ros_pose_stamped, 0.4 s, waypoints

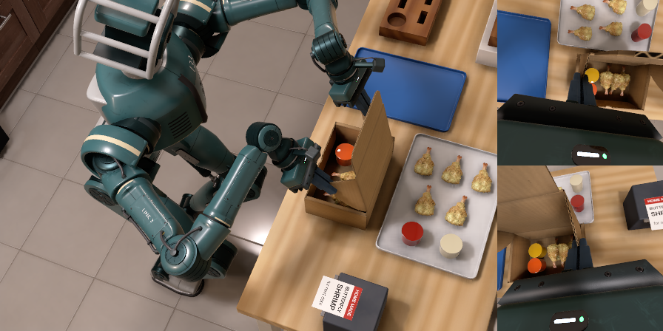R 527 -117 154, 69 3 -72, 7 -100 2, 2. L 547 98 171, 45 -3 -89, -11 -99 -3, 2. Base. Camera 781 -859 1563, -27 45 -85, 93 36 -11
right_pose: {position: {x: 0.5273, y: -0.1170, z: 0.1543}, orientation: {x: -0.927, y: -0.038, z: -0.372, w: 0.002}}
right_gripper: {position: 0.0020}
left_pose: {position: {x: 0.5473, y: 0.0980, z: 0.1714}, orientation: {x: -0.972, y: 0.058, z: -0.230, w: 0.001}}
left_gripper: {position: 0.0023}
base: {forward: 0.0000, left: 0.0000, turn_left: 0.000}

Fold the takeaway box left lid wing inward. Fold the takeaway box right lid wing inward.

right_pose: {position: {x: 0.5109, y: -0.1079, z: 0.1307}, orientation: {x: -0.874, y: 0.027, z: -0.484, w: -0.013}}
right_gripper: {position: 0.0004}
left_pose: {position: {x: 0.5251, y: 0.0916, z: 0.1502}, orientation: {x: -0.937, y: -0.008, z: -0.350, w: 0.000}}
left_gripper: {position: 0.0001}
